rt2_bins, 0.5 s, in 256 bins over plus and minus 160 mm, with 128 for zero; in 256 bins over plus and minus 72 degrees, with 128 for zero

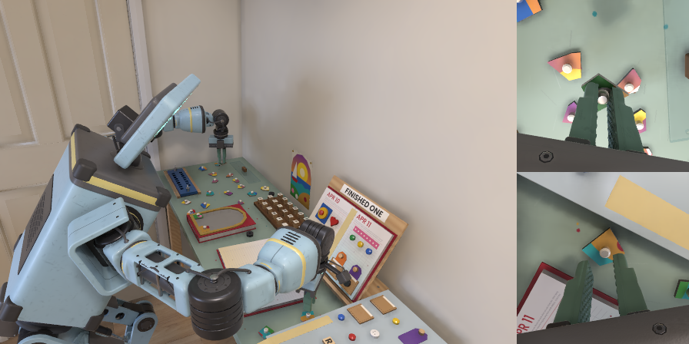R 501 -446 53, 0 0 -100, -78 -63 0, 21. L 603 486 78, 0 1 -100, 90 -44 0, 11. Base. Camera 63 -1037 769, 39 82 -42, 90 -43 1

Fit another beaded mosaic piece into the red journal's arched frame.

0 128 128 128 128 128 128 206 74 37 129 128 128 72 237 128 128 128
